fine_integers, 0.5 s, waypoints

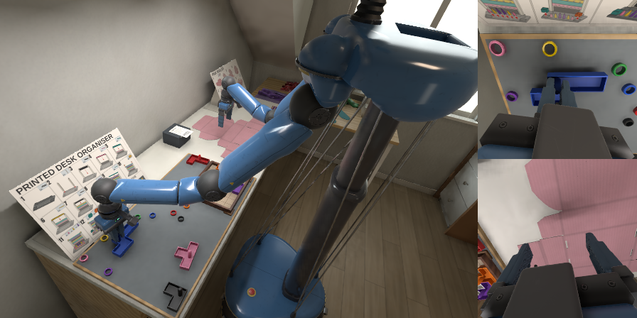R 551 -351 139, 0 0 -100, 0 -100 0, 94. L 566 465 62, 0 0 -100, -17 -98 0, 13. Base. Camera 51 830 869, 24 -75 -61, -91 -39 12
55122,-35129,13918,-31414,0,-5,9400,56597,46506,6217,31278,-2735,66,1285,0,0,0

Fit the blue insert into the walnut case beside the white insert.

55086,-35186,13988,-31412,-1,-15,9400,52152,39141,10217,31335,1728,36,0,-27,81,1
